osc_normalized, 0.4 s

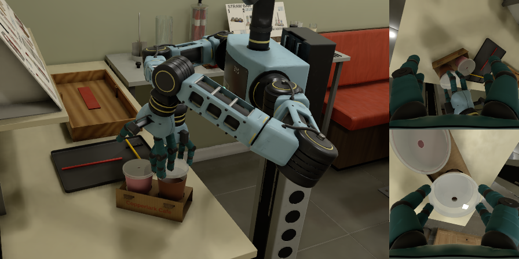R 338 166 150, 0 -1 -100, -87 -50 0, 77, tips 19 -46 131, 19 47 132, -19 48 131, -19 -47 131. L 428 286 272, 22 -26 -94, 60 -72 35, 112, tips 19 65 131, 19 -66 132, -19 -66 131, -19 66 131. Base. Camera 544 1107 769, -24 -85 -47, -97 24 5

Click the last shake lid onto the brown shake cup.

[0.002, 0.002, -0.018, 0.000, 0.000, 0.000, -0.12, 0.000, 0.000, 0.000, 0.000, 0.000, 0.000, 0.000, 0.000, 0.000, 0.000, 0.000, 0.000, 0.000, 0.000, 0.000, 0.000, 0.000, 0.000, -1.00, 0.000, 0.000, 0.000, 0.000, 0.000, 0.000, 0.000, 0.000, 0.000, 0.000, 0.000, 0.000, 0.000, 0.000, 0.000]
